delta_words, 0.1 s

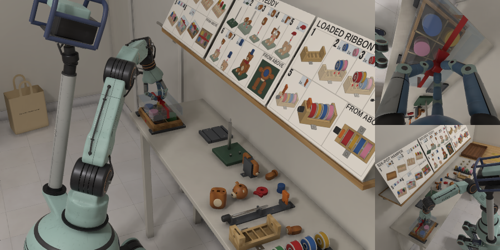R -129 942 1966, 24 97 10, 88 -26 40, 18, tips 0 -18 145, 14 8 144, -15 9 145. Base. Camera 1065, 0 48 87, 100 0 0

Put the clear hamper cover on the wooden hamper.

R down 5 tipaway 0 close 15t500506498i488497494m511497495
